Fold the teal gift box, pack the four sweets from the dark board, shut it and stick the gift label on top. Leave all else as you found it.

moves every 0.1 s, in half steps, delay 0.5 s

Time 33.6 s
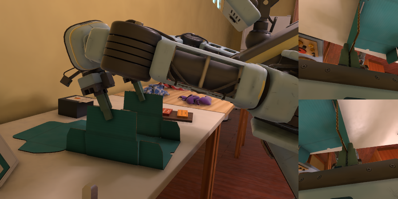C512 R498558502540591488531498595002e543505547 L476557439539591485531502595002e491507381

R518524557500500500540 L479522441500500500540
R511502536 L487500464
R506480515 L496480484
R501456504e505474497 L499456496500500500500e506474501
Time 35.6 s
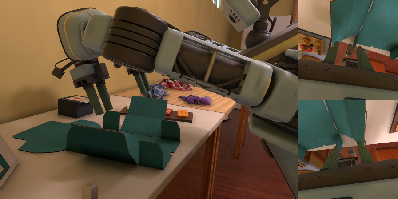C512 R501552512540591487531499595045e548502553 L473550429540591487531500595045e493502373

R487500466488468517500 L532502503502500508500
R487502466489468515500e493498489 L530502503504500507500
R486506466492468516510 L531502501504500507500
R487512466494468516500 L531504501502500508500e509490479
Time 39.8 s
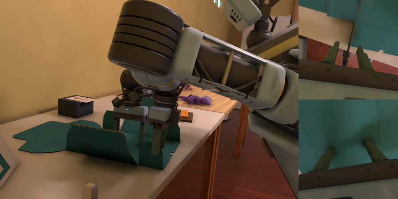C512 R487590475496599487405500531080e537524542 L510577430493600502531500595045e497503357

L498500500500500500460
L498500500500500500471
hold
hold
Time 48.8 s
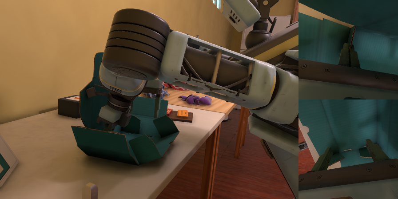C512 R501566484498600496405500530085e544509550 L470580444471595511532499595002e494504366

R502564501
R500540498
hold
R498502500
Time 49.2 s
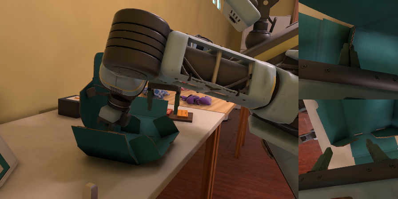C512 R517566490498600500405499531085e552506559 L471580444471595510532500595002e494504366

hold
R496500501
R489490499
R481480498500498502500
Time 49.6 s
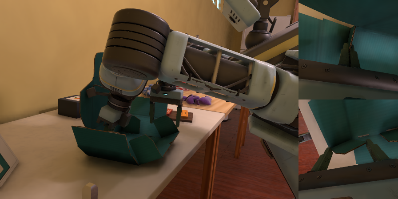C512 R519577491500600500405500531086e552513560 L471580443471595510532500595002e494504366

R474478502
R469482508e496486491
R465484509
R465488509
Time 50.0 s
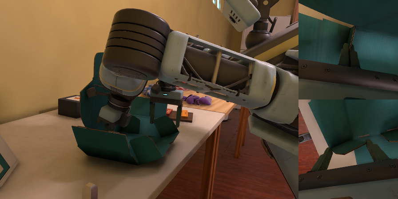C512 R519577491500600500405500531085e552513561 L471580443471595510532500595002e494504366

R465492509
R462494512500500500500
R460498512
R457502511
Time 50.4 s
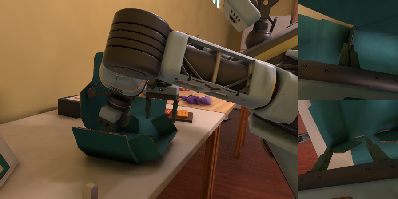C512 R514572492500600501405499530085e551510559 L471580443471595510532500595002e494504366

R457508511
R460512512500500502488
R474514513
R490516511500500502476e503502503
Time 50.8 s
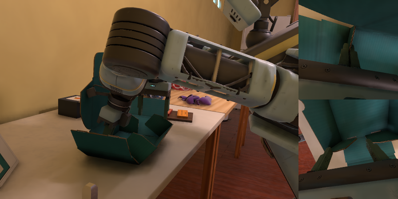C512 R507570494500600500405500530085e550510558 L471580443471595510531500595002e494504366

R498516507e503500503
R497516505
R499516502
hold
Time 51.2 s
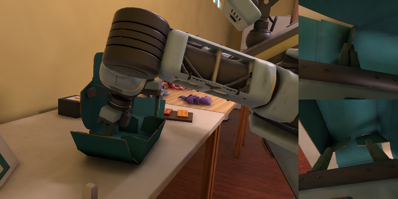C512 R498571496500600500405500530085e547512555 L471580443471595510531500595002e494504366

R502514501
hold
hold
hold
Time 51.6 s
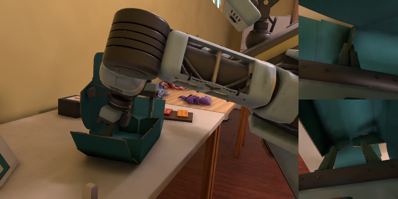C512 R497572498500600500405500530061e547512556 L471580443471595510531500595002e494504366

R501514506
R502514510
hold
hold
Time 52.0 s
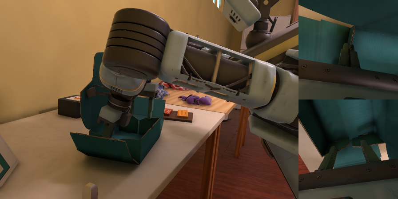C512 R496572498500600500405500530061e547512556 L471580443471595510531500595002e494504366

hold
L503516495497502495512
hold
hold
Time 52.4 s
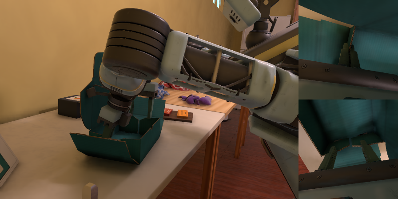C512 R496573499500600500405500530061e548512556 L471580443471595510531500595002e494504366

hold
L504478499499500496504
L513438495501498494500
L518414489501498487492
L518416481499496478500e517466477
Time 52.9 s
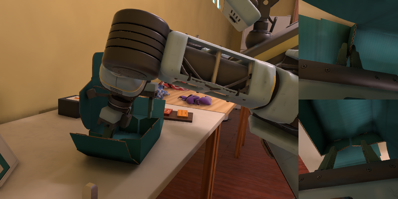C512 R496573499500600500405500530061e548512556 L471581443472596509531500595014e494505366

L515430468501494469500e517478469
L513448452502496465500
L513464429503500462500
L513480410505502464500
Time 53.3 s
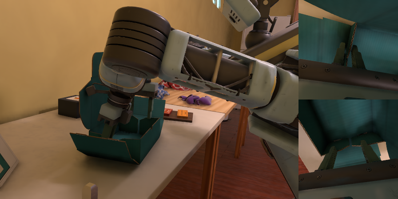C512 R496573499499600500405499530061e548512556 L472575442475596509531499595018e495502364

L510490397508504465540
L504498392508504467540e533534424
L498504393508506467540e532530437
L495508396507506469534e528532448
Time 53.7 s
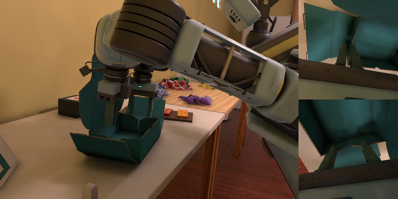C512 R496573499499600500405499530061e548512556 L476560435495599509528493596010e499498357

L495522413508506473500e523532459
L500540440509504479500e514528474
L504562476509504485500
L507584511508502492500
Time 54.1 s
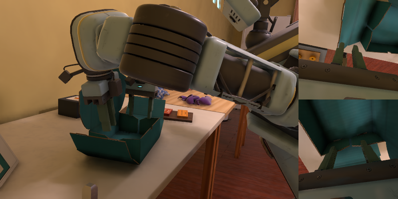C512 R496573499499600500405499530061e548512556 L478557414521597514527480594029e505505340

L508574523507500496500
L504538516
hold
L499500502500500500500
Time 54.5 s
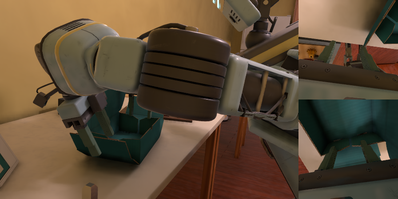C512 R496573499499600501405499530061e548512556 L478562395540589520525468591063e510511331

hold
hold
L513500546
L527498586e473486540
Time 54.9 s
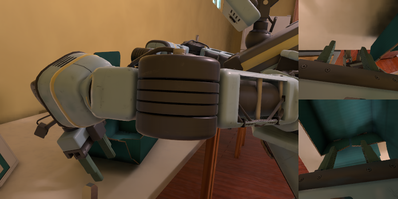C512 R496573499499600501405499530061e548512556 L479575398544587524525463589063e509517331

L524486583
L515474554
L511470543
L511474545
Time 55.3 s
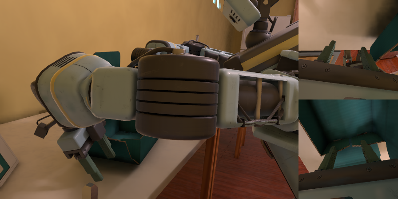C512 R496573499499600501405499530061e548512556 L479575399544587524524463589063e508517331

L512480549
L514486548
L514492550e485486532
L514498550
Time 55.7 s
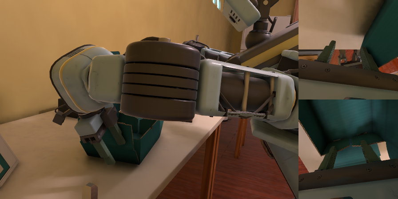C512 R496573499499600501405499530061e548512556 L484571414544587524525463589063e504514338

L512506549
L511512545500500500496
L512516549
L515520554500500500497
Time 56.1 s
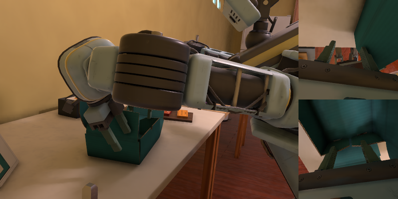C512 R496573499499600501405499530061e548512556 L487567424544587524525463589063e501512344

L513526544494500501500
R502514501 L507532527486500503500e488490542
L503524512e493492529
hold
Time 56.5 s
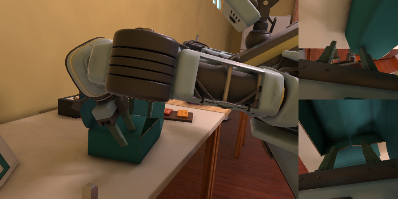C512 R496573499499600501405499530061e548512556 L490568434544587524525463589058e497511351

L500506498498500500500
hold
hold
L499518506488500503496
